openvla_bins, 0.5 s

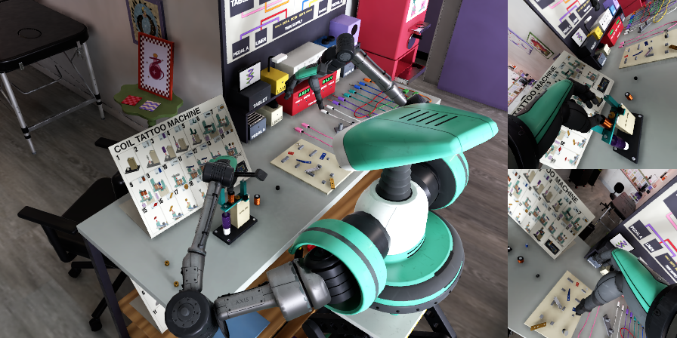R 155 -212 1413, 0 77 64, -84 -34 41, 96, tips 15 -12 123, 21 106 124, 4 106 125, -13 107 122, -28 104 102. L -66 42 1302, 1 58 81, -2 81 -58, 20, tips 15 -30 124, 24 -65 125, 6 -65 126, -10 -40 66, -21 -40 59. Base. Camera 1950, 0 -76 -65

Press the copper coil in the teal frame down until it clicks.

128 128 128 128 128 128 255 128 128 128 128 128 128 128 128 128 128 128 128 128 128 128 128 135 134 128 128 128 66 128 131 128 128 128 128 128 128 128 128 128 128 128 128 128 128 128 128
